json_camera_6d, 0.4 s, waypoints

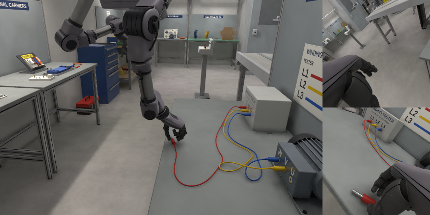R 56 134 1039, -2 90 44, 98 -7 19, 24, tips 15 27 124, 22 67 126, 5 67 125, -11 40 66, -27 38 59. L -216 -343 1499, -1 94 35, -51 30 -81, 96, tips 15 12 123, 26 -105 124, 5 -106 125, -16 -106 122, -40 -102 103. Base. Camera 1371, 1 -94 -35
{"right": {"position": [0.056, 0.134, 1.039], "rotation": [-0.197, -0.440, 0.876, 0.980, -0.066, 0.187], "gripper": 0.024, "thumb": [0.015, 0.027, 0.124], "index": [0.022, 0.067, 0.126], "middle": [0.005, 0.067, 0.125], "ring": [-0.011, 0.040, 0.066], "little": [-0.027, 0.038, 0.059]}, "left": {"position": [-0.216, -0.343, 1.499], "rotation": [0.862, 0.187, -0.472, -0.507, 0.297, -0.809], "gripper": 0.096, "thumb": [0.015, 0.012, 0.123], "index": [0.026, -0.105, 0.124], "middle": [0.005, -0.106, 0.125], "ring": [-0.016, -0.106, 0.122], "little": [-0.040, -0.102, 0.103]}, "base": [0.000, 0.000, 0.000]}

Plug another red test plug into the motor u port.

{"right": {"position": [0.056, 0.150, 1.048], "rotation": [-0.197, -0.439, 0.877, 0.980, -0.064, 0.187], "gripper": 0.024, "thumb": [0.015, 0.028, 0.124], "index": [0.022, 0.067, 0.126], "middle": [0.005, 0.066, 0.125], "ring": [-0.012, 0.040, 0.065], "little": [-0.027, 0.038, 0.059]}, "left": {"position": [-0.216, -0.343, 1.500], "rotation": [0.862, 0.187, -0.472, -0.507, 0.296, -0.809], "gripper": 0.096, "thumb": [0.015, 0.012, 0.123], "index": [0.026, -0.105, 0.124], "middle": [0.005, -0.106, 0.125], "ring": [-0.016, -0.106, 0.122], "little": [-0.040, -0.102, 0.103]}, "base": [0.000, 0.000, 0.000]}
